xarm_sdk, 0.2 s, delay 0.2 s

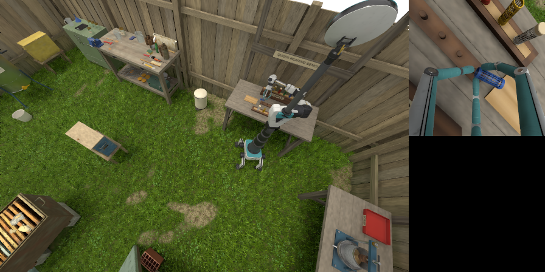R 545 -65 878, -42 4 -91, 11 99 0, 20, tips 0 -13 197, 17 7 198, -17 7 199. Base. Camera -856 708 2446, 45 2 -89, 5 -100 0
arm.set_servo_cartesian([544.9, -64.8, 878.4, -179.8, -25.0, 173.5])
arm.set_gripper_position(97)
arm.move_thumb(0.0, -12.8, 197.4)
arm.move_index(16.7, 7.0, 198.5)
arm.move_middle(-16.7, 7.3, 198.7)
base.move(0.0, 0.0, 0.0)

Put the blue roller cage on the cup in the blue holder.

arm.set_servo_cartesian([545.7, -63.3, 878.0, -179.8, -25.0, 173.5])
arm.set_gripper_position(24)
arm.move_thumb(0.0, -12.7, 197.5)
arm.move_index(9.3, 5.6, 196.6)
arm.move_middle(-9.7, 6.2, 196.7)
base.move(-7.5, -3.0, -0.6)
